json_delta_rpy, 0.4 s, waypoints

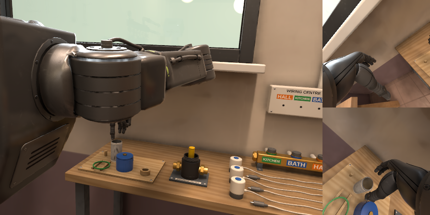R 554 -62 105, -1 -1 -100, 99 -10 0, 62, tips 12 2 105, 20 77 105, 5 76 105, -8 34 55, -18 33 50. L 544 165 258, 0 0 -100, -100 0 0, 81, tips 13 10 103, 18 -89 104, 3 -90 105, -11 -90 102, -24 -88 86. Base. Camera -262 -338 387, 97 14 -20, 15 -99 5

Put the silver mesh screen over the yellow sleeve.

{"right": {"position": {"x": -0.3, "y": 2.9, "z": -12.3}, "rotation": {"roll": 0.1, "pitch": 0.0, "yaw": 0.1}, "thumb": {"thumb_x": 0.0, "thumb_y": 1.0, "thumb_z": 0.0}, "index": {"index_x": 0.0, "index_y": -1.1, "index_z": 0.0}, "middle": {"middle_x": 0.0, "middle_y": -1.4, "middle_z": 0.0}, "ring": {"ring_x": 0.0, "ring_y": 0.0, "ring_z": 0.1}, "little": {"little_x": 0.2, "little_y": 0.0, "little_z": 0.1}}, "left": {"position": {"x": 0.2, "y": -0.5, "z": 0.1}, "rotation": {"roll": 0.1, "pitch": 0.0, "yaw": 0.0}}, "base": {"forward": -0.2, "left": 0.2, "turn_left": 0.0}}
